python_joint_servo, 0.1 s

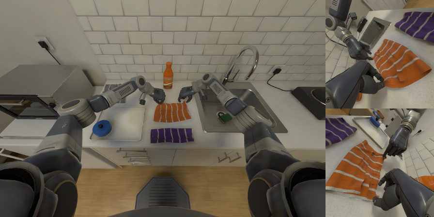R joints 23 68 -69 35 98 -70 -88, 643 -154 950, 13 0 -99, 8 100 1, 21, tips 15 22 124, 15 72 126, 6 44 74, -10 40 66, -21 39 59. L joints 18 71 -86 51 103 -53 -74, 620 21 963, 24 0 -97, 1 100 0, 0, tips 15 -40 125, 18 -55 127, 7 -45 63, -10 -43 56, -22 -42 51. Torso joints 686. Base. Head 0 52. Camera 111 0 1541, 62 0 -79, 0 -100 0
right.servo_j([0.403, 1.182, -1.212, 0.607, 1.712, -1.215, -1.528])
right.gripper.move(0.021)
right.move_thumb(0.015, 0.022, 0.124)
right.move_index(0.015, 0.072, 0.126)
right.move_middle(0.006, 0.044, 0.074)
right.move_ring(-0.010, 0.040, 0.066)
right.move_little(-0.021, 0.039, 0.059)
left.servo_j([0.311, 1.247, -1.506, 0.890, 1.794, -0.919, -1.286])
left.gripper.move(0.000)
left.move_thumb(0.015, -0.040, 0.125)
left.move_index(0.018, -0.055, 0.127)
left.move_middle(0.007, -0.045, 0.063)
left.move_ring(-0.010, -0.043, 0.056)
left.move_little(-0.022, -0.042, 0.051)
torso.move(0.686)
base.move(0.000, 0.000, 0.000)
head.move(-0.001, 0.900)

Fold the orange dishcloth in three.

right.servo_j([0.405, 1.182, -1.212, 0.612, 1.709, -1.211, -1.522])
right.move_index(0.016, 0.072, 0.125)
right.move_ring(-0.010, 0.040, 0.065)
left.gripper.move(0.001)
left.move_thumb(0.017, -0.056, 0.119)
left.move_index(0.020, -0.037, 0.119)
left.move_little(-0.021, -0.041, 0.052)
